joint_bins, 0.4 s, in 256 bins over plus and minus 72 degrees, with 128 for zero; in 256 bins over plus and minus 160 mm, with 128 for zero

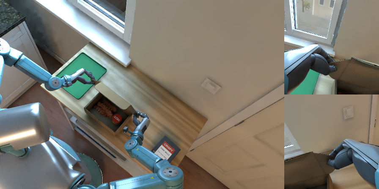R joints 95 45 -141 117 -26 -54 -167, 490 -152 176, 41 73 -55, 89 -45 6, 0, tips 14 39 124, 20 50 126, 4 54 125. L joints 87 52 -129 117 155 49 4, 492 156 175, 40 -73 -55, -89 -45 -6, 0, tips 14 -37 124, 22 -48 125, 4 -52 125. Torso joints 454. Base. Camera 88 -298 1318, 41 15 -90, 60 -79 13

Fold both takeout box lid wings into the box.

110 111 138 135 143 76 129 0 128 128 128 128 128 128 128 128 128 101 115 147 136 133 178 120 0 128 128 128 128 128 128 128 128 128 128 128 128 128
